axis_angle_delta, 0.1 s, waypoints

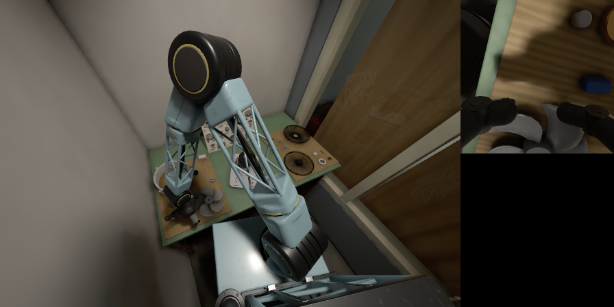R 310 360 857, 4 2 -100, 85 52 4, 39, tips 0 -32 158, 30 125 157, 0 30 160, -30 125 157. Base. Camera 15 191 1701, 61 -10 -78, -16 -99 0

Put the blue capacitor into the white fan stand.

position: 1.4 0.8 0.4; rotation: 0.00 0.00 1.00 32.4; gripper: 3.9; thumb: 0.0 0.0 0.1; index: 0.0 0.0 0.0; middle: 0.0 0.1 0.0; ring: 0.0 0.0 0.0
base: 0.0 0.0 0.0
